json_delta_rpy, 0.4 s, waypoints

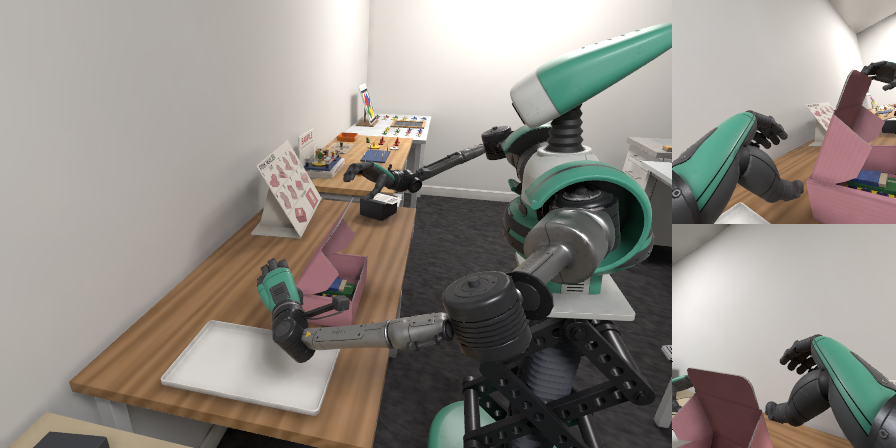R 511 -166 1055, 41 84 -35, 59 5 81, 57, tips 15 11 124, 21 83 126, 4 82 125, -13 83 122, -27 84 109. L 588 203 940, 18 -83 -53, -58 35 -74, 63, tips 15 -8 125, 21 -86 126, 4 -86 125, -12 -86 121, -27 -88 109. Base. Camera 294 954 1437, 23 -89 -40, -97 -25 1

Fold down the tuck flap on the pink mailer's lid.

{"right": {"position": {"x": -7.7, "y": 19.8, "z": 25.3}, "rotation": {"roll": -21.2, "pitch": -9.9, "yaw": 6.3}, "grip": 0.53, "thumb": {"thumb_x": 0.0, "thumb_y": 3.5, "thumb_z": 0.0}, "index": {"index_x": -0.2, "index_y": -2.9, "index_z": 0.0}, "middle": {"middle_x": 0.0, "middle_y": -2.8, "middle_z": 0.0}, "ring": {"ring_x": 0.0, "ring_y": -4.4, "ring_z": 0.0}, "little": {"little_x": 0.0, "little_y": -3.2, "little_z": 0.0}}, "left": {"position": {"x": 25.1, "y": 4.7, "z": -24.3}, "rotation": {"roll": 25.0, "pitch": -8.6, "yaw": -16.8}, "grip": 0.58, "thumb": {"thumb_x": 0.0, "thumb_y": -6.3, "thumb_z": 0.0}, "index": {"index_x": 0.1, "index_y": 4.3, "index_z": 0.0}, "middle": {"middle_x": 0.0, "middle_y": 3.1, "middle_z": 0.0}, "ring": {"ring_x": -0.2, "ring_y": 1.7, "ring_z": 0.0}, "little": {"little_x": 0.0, "little_y": 0.5, "little_z": 0.0}}, "base": {"forward": -0.2, "left": -0.1, "turn_left": 0.0}}
